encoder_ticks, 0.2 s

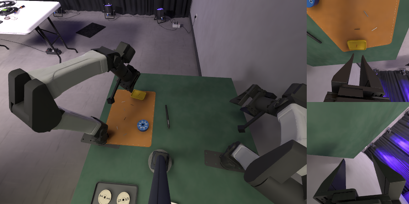R joints -32 -34 141 36 53 2, 297 -326 114, 72 26 -64, 14 85 50, 75. L joints 21 -17 122 51 89 -4, 297 208 111, 37 -17 -92, 42 91 0, 22. Camera -91 12 633, 54 10 -83, 18 -98 0
1683,1663,3656,2455,2652,2069,75,2285,1858,3432,2632,3056,2003,22

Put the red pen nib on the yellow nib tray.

done
